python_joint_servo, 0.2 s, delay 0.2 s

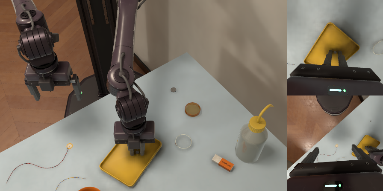R joints 13 -5 -27 87 6 -101 22, 479 -31 173, 0 0 -100, 0 100 0, 110. L joints 28 -10 6 44 27 -65 -25, 571 187 18, 7 0 -100, -2 100 0, 19. Torso joints 917. Camera 1095 284 987, -60 -7 -80, -4 100 -6
right.servo_j([0.228, -0.093, -0.466, 1.526, 0.099, -1.771, 0.378])
right.gripper.move(0.110)
left.servo_j([0.488, -0.170, 0.102, 0.765, 0.470, -1.128, -0.432])
left.gripper.move(0.019)
torso.move(0.917)

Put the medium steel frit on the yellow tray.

left.servo_j([0.434, -0.163, 0.029, 0.939, 0.551, -1.258, -0.474])
